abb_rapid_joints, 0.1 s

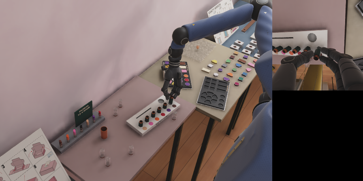R joints 123 61 -130 120 -67 22 -106, 596 -354 79, -14 23 -96, -31 -93 -17, 19, tips 0 -24 178, 15 19 178, -15 17 178. Torso joints 621. Camera 105 819 1211, 39 -64 -66, -83 -56 4
MoveAbsJ [122.6,60.7,-130.0,120.0,-67.0,21.9,-105.9], vmax, fine, tool0;
g_MoveTo 19.1;
Set_thumb [0.0,-23.6,178.1];
Set_index [15.2,18.9,178.1];
Set_middle [-15.2,17.2,178.3];
Set_torso [621.4];

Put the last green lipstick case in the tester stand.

MoveAbsJ [121.1,61.1,-128.4,119.7,-67.7,21.4,-106.3], vmax, fine, tool0;
g_MoveTo 4.1;
Set_thumb [0.0,-21.6,177.8];
Set_index [15.2,19.4,177.8];
Set_middle [-15.2,13.1,177.1];
Set_torso [622.5];
